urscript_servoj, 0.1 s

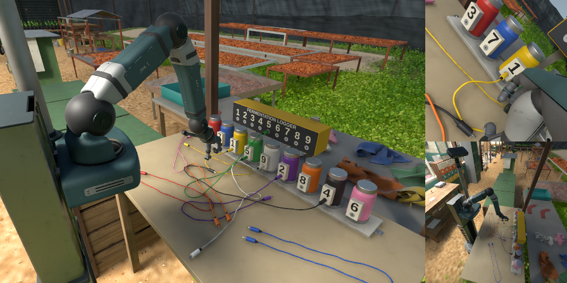R joints -21 52 116 -26 -2, 540 194 939, 3 -2 -100, 92 38 2, 25, tips 16 19 106, 16 75 108, 6 44 74. Torso joints 820. Base. Camera 5 -672 1540, 46 76 -46, 85 -52 0
servoj([-0.3579, 0.9029, 2.0273, -0.4548, -0.0400])
rq_move(188)
set_thumb([0.016, 0.019, 0.106])
set_index([0.016, 0.075, 0.108])
set_middle([0.006, 0.044, 0.074])
set_torso([0.820])
set_base([0.000, 0.000, 0.0000])

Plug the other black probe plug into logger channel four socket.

servoj([-0.3772, 0.8949, 2.0836, -0.5424, -0.2887])
set_thumb([0.016, 0.018, 0.106])
